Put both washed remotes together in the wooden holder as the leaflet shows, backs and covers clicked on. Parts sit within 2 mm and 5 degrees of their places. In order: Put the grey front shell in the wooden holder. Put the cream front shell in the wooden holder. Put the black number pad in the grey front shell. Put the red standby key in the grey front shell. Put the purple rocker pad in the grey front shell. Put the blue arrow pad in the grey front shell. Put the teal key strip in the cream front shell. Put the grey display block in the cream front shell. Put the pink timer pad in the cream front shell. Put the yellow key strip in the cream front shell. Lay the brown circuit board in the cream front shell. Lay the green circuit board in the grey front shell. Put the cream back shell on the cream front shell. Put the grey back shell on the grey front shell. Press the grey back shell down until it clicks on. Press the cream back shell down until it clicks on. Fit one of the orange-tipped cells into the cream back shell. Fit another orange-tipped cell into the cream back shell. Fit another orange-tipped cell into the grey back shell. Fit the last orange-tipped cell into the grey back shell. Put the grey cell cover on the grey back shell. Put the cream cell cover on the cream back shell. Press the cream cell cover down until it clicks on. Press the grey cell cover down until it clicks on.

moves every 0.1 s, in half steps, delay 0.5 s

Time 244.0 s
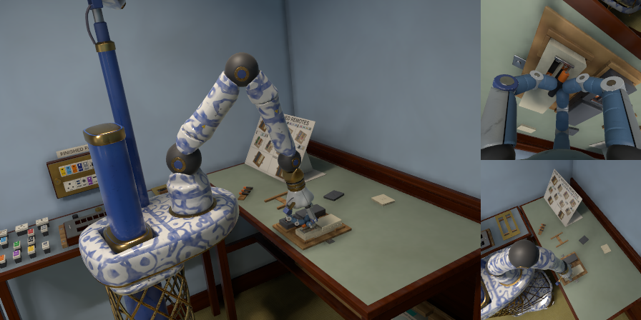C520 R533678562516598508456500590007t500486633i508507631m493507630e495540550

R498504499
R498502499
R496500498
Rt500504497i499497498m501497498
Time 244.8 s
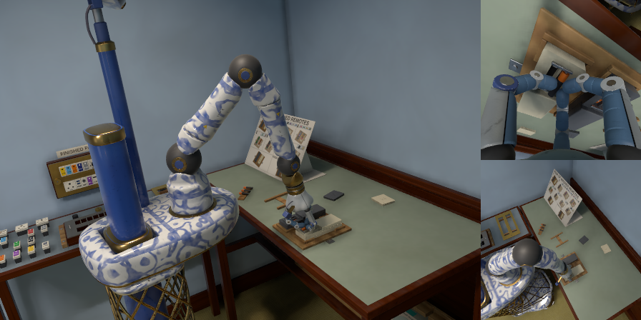C520 R533680562517598508456500590007t500486633i508507631m493507630e497541551

R500500500
Ri501500500m499500500
hold
hold
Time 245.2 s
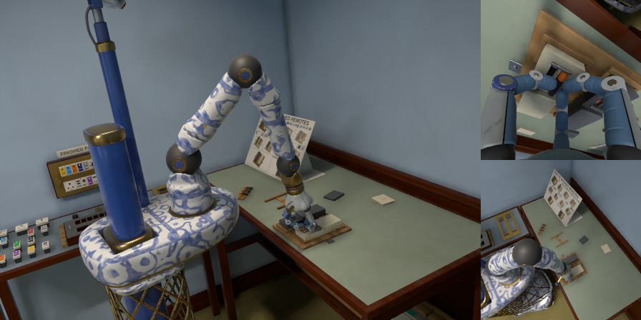C520 R533680562517598508456500590013t500484632i511507632m488507632e497541551

R500494500499500502500
R501488498m501500500
R502486496498500504500
R503486497497500507500
R507490494492500514500
R508494490490498520500
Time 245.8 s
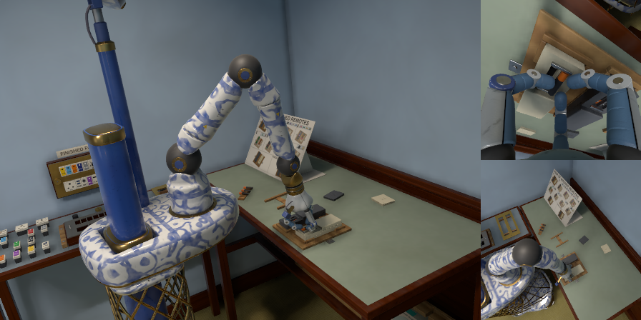C520 R532680562516598508456500590020t500482632i515509633m484509632e496541550

R508500490492500518500e515512500
R508504492494500515500e516514502
R503508497
R501510498
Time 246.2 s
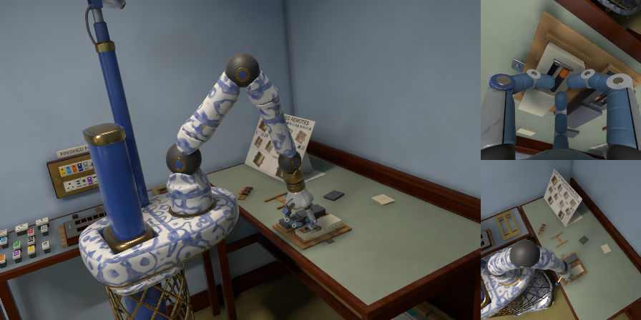C520 R533677561512599506456500590019t500482633i515509633m485509632e495540549

R500510500
R500512500
R500514500m499500501
R500514500m498501502
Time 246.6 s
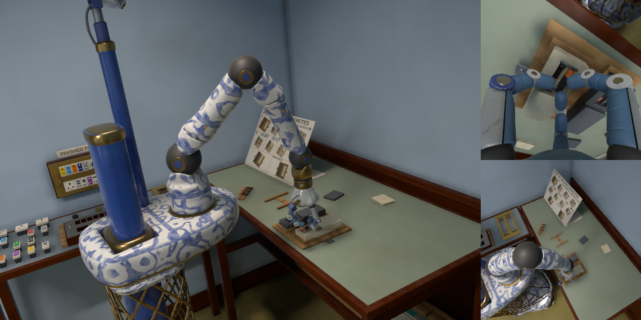C520 R534678559500600500456500590019t500482633i515509633m485509632e498542548

R500514500i500500501
Rm498502503
R501510498
R501506498i500501503m498502504
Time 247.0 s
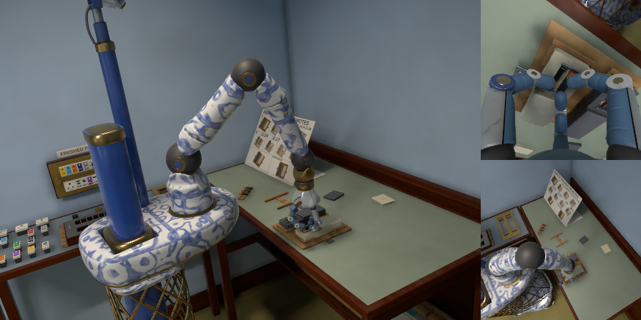C520 R534680559500600500456500590018t500482633i515509632m486508631e499544549

R501498498
R501488498i501501503
R500478500m497502503
R499474502m499501500
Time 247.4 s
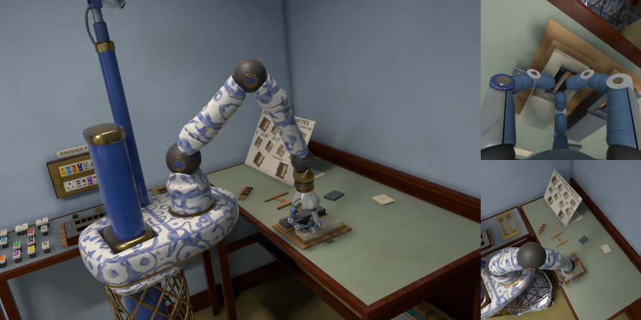C520 R534681560500600500456500590018t500482633i515508631m486508631e500544549

R500478500i500500499m501500499
R501486498m501499498
R500492500
hold
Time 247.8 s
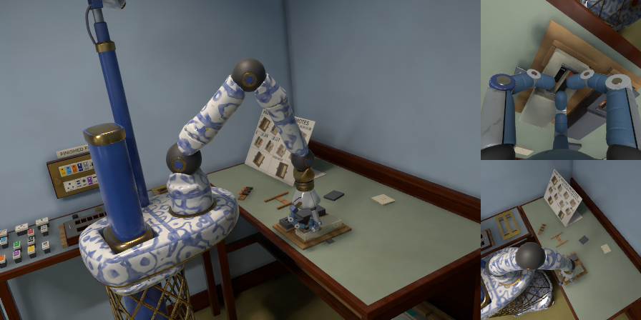C520 R534678559500600500456500590020t500482633i515509634m484509634e498542548

hold
hold
R500488500499502502500
R498476506499504502500
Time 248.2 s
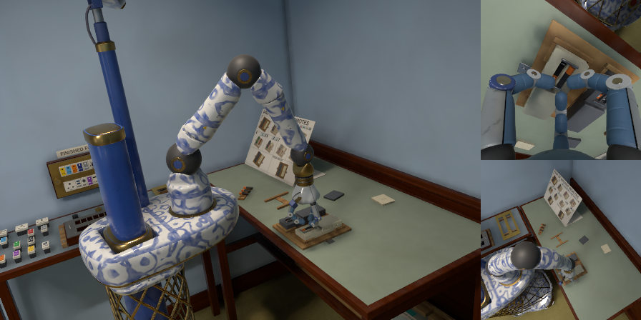C520 R534675559500600500456500590019t500482633i515509633m485509633e496540548

R490474520500508500500
R478482536500512500500
R464490565500516500500
R453494591500520500500
R443498610500524500500
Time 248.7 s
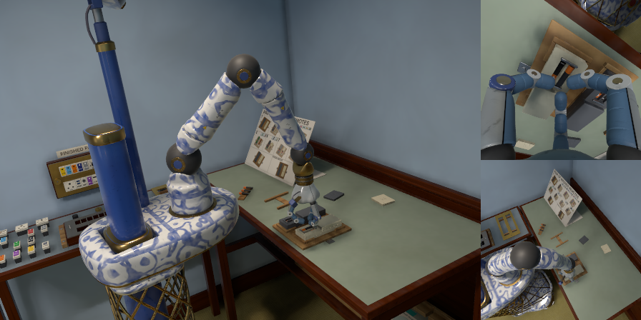C520 R534673559500600500457500590019t500482633i515509633m485509633e494539548

R438500617500526500500
R434500622502526501500
R435500620502526501500
R436500621502526501500
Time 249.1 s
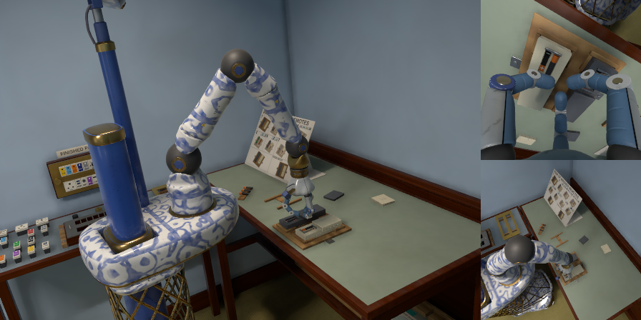C520 R529670570500600500466500594019t500482633i515509633m485509633e490535557

R436500623502524501500
R436498623502524501500
R435498620502526501500
R436500623502526501500
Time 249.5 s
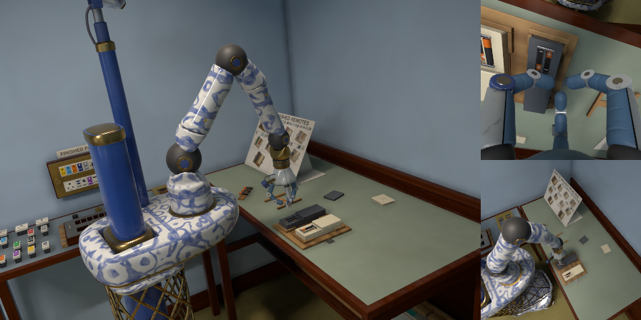C520 R515669595500600499484501599019t500482633i515509633m485509633e485533575

R436500623502526501500
R436502621502524501500
R438504617502524501500
R447518601502524501500
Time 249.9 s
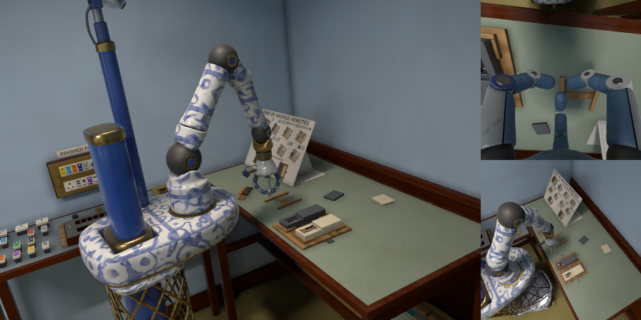C520 R502669621500600499502501600019t500482633i515509633m485509633e477535591

R457530582502520501500
R471534553502514501500
R487528527503508499500
R496516509503504499500
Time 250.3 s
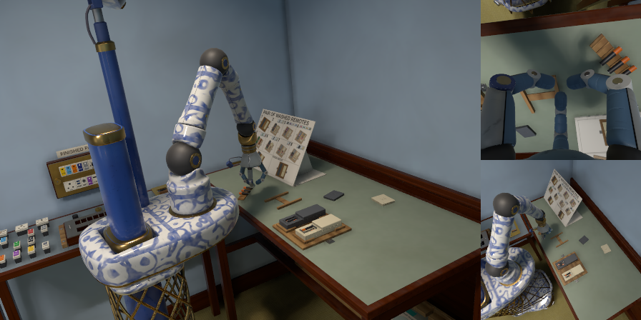C520 R488670647500600499520501598019t500482633i515509633m485509633e469540606

hold
R500500500500500500500
hold
hold
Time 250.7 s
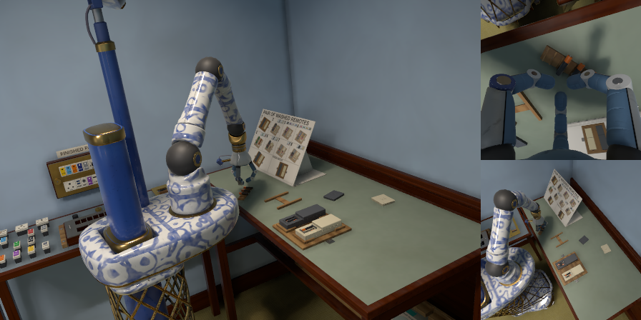C520 R480676662499600499533501594019t500482633i515509633m485509633e465547616

R504504506
R508512516500498500500
R512522529
R512530533500496500500
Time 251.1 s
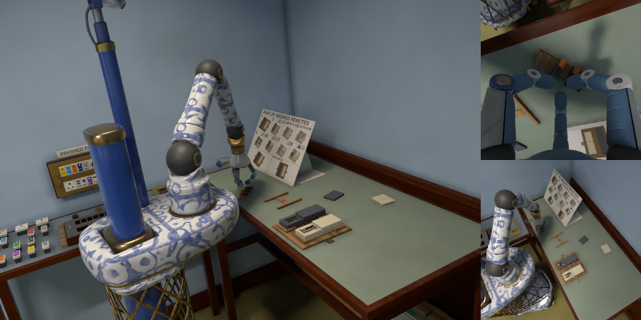C520 R479677663500600500534500594019t500482633i515509633m485509633e465547617

R510532524
R504532510
R501526503503500499500
R500522500
